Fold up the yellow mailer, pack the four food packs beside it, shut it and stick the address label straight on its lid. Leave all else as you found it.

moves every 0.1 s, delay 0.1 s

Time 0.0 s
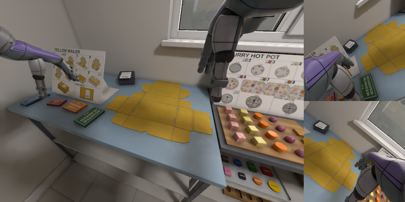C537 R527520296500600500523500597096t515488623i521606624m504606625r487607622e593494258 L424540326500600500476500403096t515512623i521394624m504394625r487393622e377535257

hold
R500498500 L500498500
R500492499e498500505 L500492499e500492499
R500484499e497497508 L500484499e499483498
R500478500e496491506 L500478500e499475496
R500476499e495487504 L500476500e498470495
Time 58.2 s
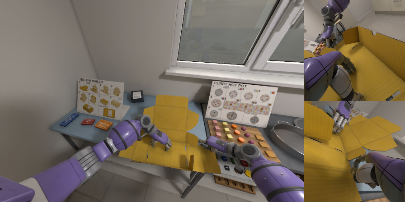C537 R582650331491595529432473568000t533578594i529610621m505540564r490537559e595591233 L512649331501600500403501523063t514494624i521416625m504416625r488414622e442594286

R496500495492492515500i501500500
R495500497491492514500
R494499497492492511500
R491495497496489503500i500500501
R488491499501486494500
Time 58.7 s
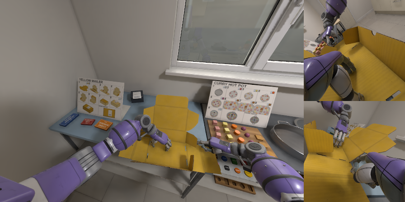C537 R579650327464592514431464562000t533578594i530610621m505540564r490537559e593589244 L512649331501600500403501523064t514495624i521416625m504416625r488414622e441594285

R486492502504485493500
R483496505506484497500i500501500
R480499507506485498500i500502499
R478500509506488497500
R476501510508495495500
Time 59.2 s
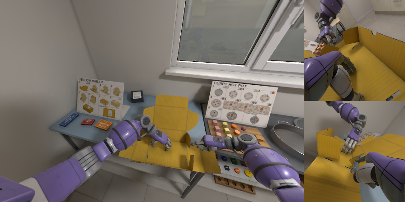C537 R571646328468594512414466538000t533578594i529610622m505540564r490537559e591587250 L512649331501600500403501523064t514495624i521416625m504416625r488414622e441594286

R474503512510501494500
R478507513509504496500i500501499
R481510516508503500500
R488509514
hold
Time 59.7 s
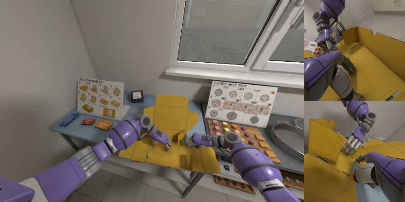C537 R559649335474593526411466532000t533578594i529610621m505540564r490537559e585592249 L512649331501600500403501523064t514495624i521416625m504416625r488414622e441594286

R505497496499500499500
R513492486496499499500i500499500
R519492485492497501500
R523494488489497504500i500499501
R524498491490500505500i500498501
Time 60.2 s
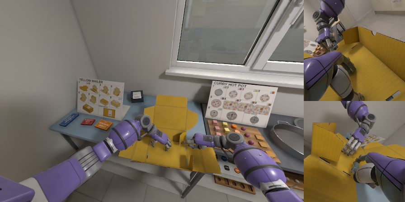C537 R562647332473594521411468532000t533578594i529610621m505540564r490537559e588590248 L512649331501600500403501523064t514495624i521416625m504416625r488414622e441594286

R525501492492505505500i500500501
R522501493493510503500e511496491
R519501494493513500500i500501500
R511501496496510498500
R503500499499504499500
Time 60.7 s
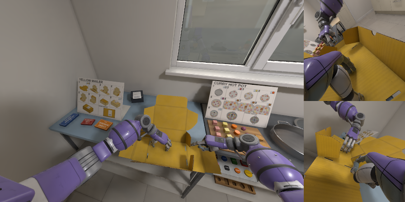C537 R574646326469595510418468547000t533578594i529610622m505540564r490537559e593587247 L512649331501600500403501523064t514495624i521416625m504416625r488414622e441594286

hold
R500501501
R500499501
R500490501
R501480501
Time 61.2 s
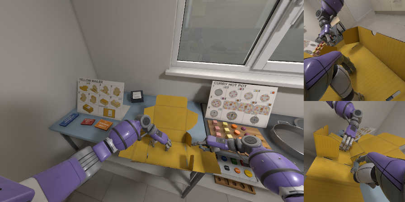C537 R575646326470595510419469550000t533578594i529610622m505540564r490537559e594587245 L512649331501600500403501523064t514495624i521416625m504416625r488414622e442594286

R501476501
R500477501
R499486501
R500495501
hold
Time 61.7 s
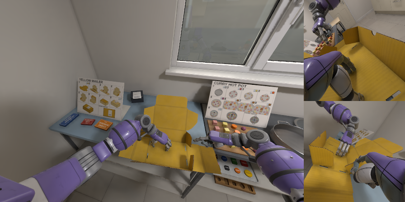C537 R575635326471595510419469550000t533578594i529610622m505540564r490537559e598585242 L512649331501600500403501523064t514495624i521416625m504416625r488414622e442594286

hold
hold
Rt500494508i499499500m500499504r500500501
Rt497473523i496498501m500499522r500497513
Rt490436532i494497502m499526553r499509545
Rt487426522i493495503m499559555r497547561
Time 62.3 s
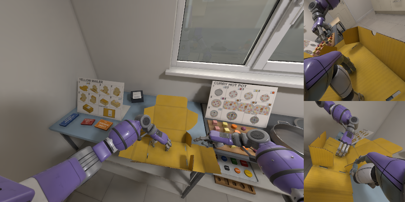C537 R575635326470595510419469550000t533570603i528609622m506538570r490536562e598585242 L512649331501600500403501523064t514495624i521416625m504416625r488414622e442594286

Rt486442507i496497501m499558536r498565547
Rt490466497m500537510r499554518
Rt494483496m500519500
Rr499514498
Rt499501500i500502499m500502499r499507499
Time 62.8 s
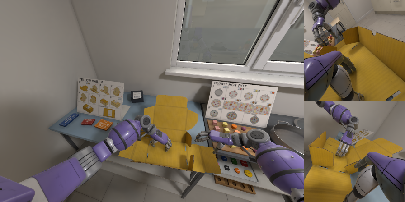C537 R575635326470595510419469550095t516491624i521602626m504600626r488598623e598585242 L512649331501600500403501523064t514495624i521416625m504416625r488414622e442594286

Rt500509501i500497500m500491500r500495499 L498504498
Rt500515501i500492500m500488500r500489499 L498494498t501498500i500497500m500498500r500499500
Rt500513500i500493499m500488500r500489500 L498479497t502500500i500497500m500497500
Rt500511500m500489500r500489500 L497463497r500498500
R492489496499497499500t500505500i500494499m500495500r500495500 L494456497
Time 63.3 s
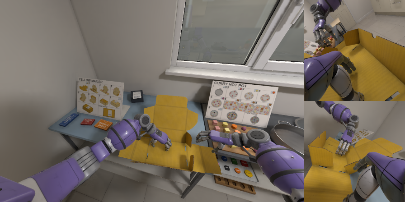C537 R575635326470595510419469550075t515502624i521592627m504593625r488594621e598585241 L512645330501600499403502524064t515493624i521414625m504414625r488413622e439594285

R480472493498493497500t500503500i500496500m500496500r500495500 L492452496
R467470494497490494500i500495500 L484459495500496498500
R457484498497487492500t500504500i500501500 L474472494500490496500
R448499503498486490500t500509500i500498500m500498500 L466482494499486494500
R449510507500486488500t500499500m499500500e482501527 L464490495499485494500
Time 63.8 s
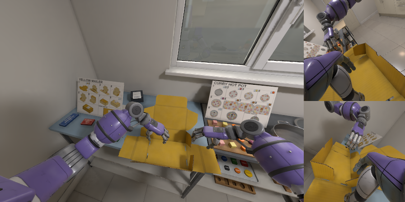C537 R562625324477597503410478539063t515508624i521587626m504586625r488586622e599583243 L504623328505600501401505517066t515493624i521413625m504412625r488412622e427591285

R450516509501487488500t500497500e477501529 L465493495500484494500
R451518510501488490500e472503529 L466494495500484493500
R461521507500491492500 L464494495500484493500
R478524504 L464495495500484493500
R492527502500499499500 L465494495500484494500
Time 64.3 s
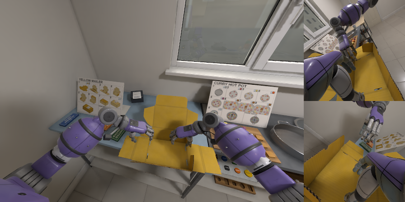C537 R538633328497600500402497517062t515509624i521585626m504586625r488586622e586584258 L486618325517599504402517487066t515493624i521413625m504412625r488412622e408590268

R498530500 L466494494500485494500e476492463
R500527499 L475496496500489496500e485495472
R500522499 L489499498500495498500e494498488
R500518500
R500516500
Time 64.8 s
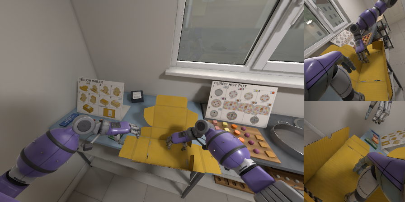C537 R536647328498600500401498516062t515508624i521585626m504586625r488586622e581588259 L472615323525597509410526466066t515493624i521413625m504412625r488412622e397586253

R500512500
R501512498
R502512498t498502501
hold
Rt497503501
